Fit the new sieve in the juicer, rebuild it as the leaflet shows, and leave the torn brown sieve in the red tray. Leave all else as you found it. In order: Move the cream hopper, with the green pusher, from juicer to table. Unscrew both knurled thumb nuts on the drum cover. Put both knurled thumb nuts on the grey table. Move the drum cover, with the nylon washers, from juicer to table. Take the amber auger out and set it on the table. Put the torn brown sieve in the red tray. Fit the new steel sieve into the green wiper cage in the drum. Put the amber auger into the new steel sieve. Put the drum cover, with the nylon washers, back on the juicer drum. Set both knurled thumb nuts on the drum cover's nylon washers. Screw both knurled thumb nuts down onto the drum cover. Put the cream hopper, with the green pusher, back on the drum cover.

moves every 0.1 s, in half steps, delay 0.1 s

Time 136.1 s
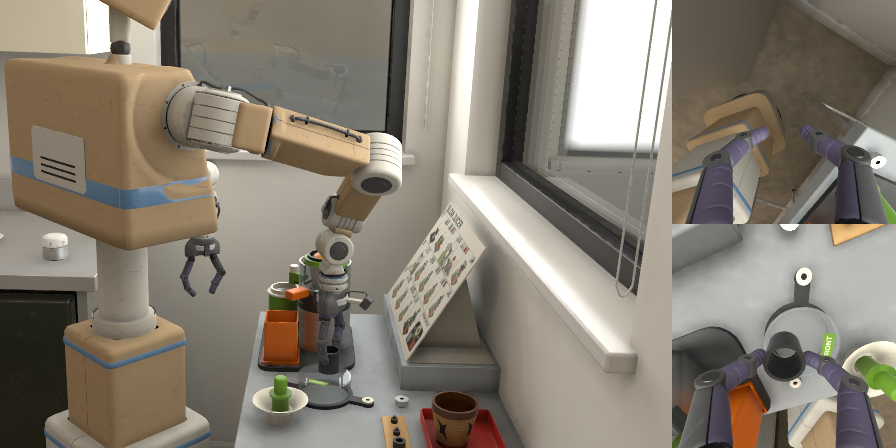C515 R505668622500600500464500407040t500472646i500528646e521560586 L420672721500600500587500550035t500526646i500474646e380564724

R497486500
R497472500
R494452502500502500500
R486432505500506500500
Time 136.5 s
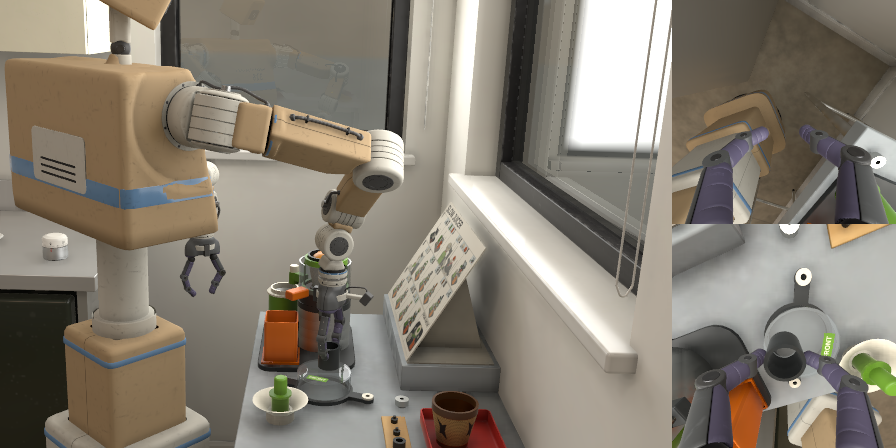C515 R504665622500600500464500407040t500473646i500529646e521558586 L420672721500600500587500550035t500526646i500474646e380564724

R477414509500514500500
R469402515498520501500e503444518
R463396521498522501500e500436524
R461396528498524501500
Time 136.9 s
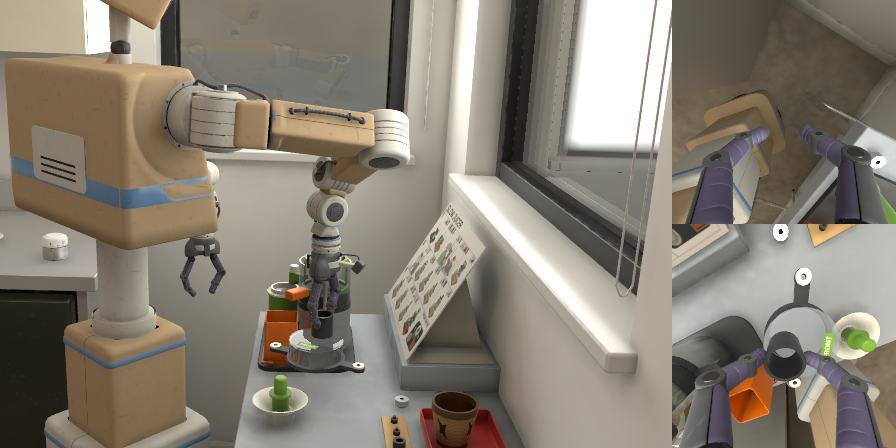C515 R499646624500600500454500411040t500473646i500529646e523548586 L420672721500600500587500550035t500526646i500474646e380564724

R461398532498526501500
R464400535498528501500e479424544
R467400543498530501500e470408548
R471400550498532501500e465410541
